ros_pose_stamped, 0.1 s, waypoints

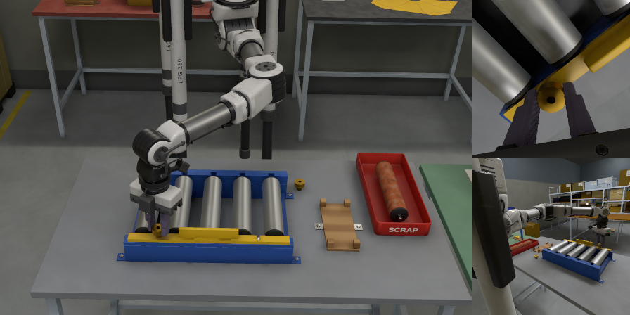R 786 -323 98, 0 0 -100, 68 73 0, 27. Base. Camera 1815 -417 989, -80 22 -56, 25 97 1
pose: {position: {x: 0.7862, y: -0.3235, z: 0.0981}, orientation: {x: -0.368, y: -0.930, z: 0.002, w: 0.000}}
gripper: {position: 0.0270}
base: {forward: 0.0000, left: 0.0000, turn_left: 0.000}

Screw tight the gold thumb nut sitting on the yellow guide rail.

pose: {position: {x: 0.7861, y: -0.3238, z: 0.0973}, orientation: {x: -0.420, y: -0.907, z: 0.002, w: 0.000}}
gripper: {position: 0.0390}
base: {forward: -0.0002, left: -0.0003, turn_left: 0.000}
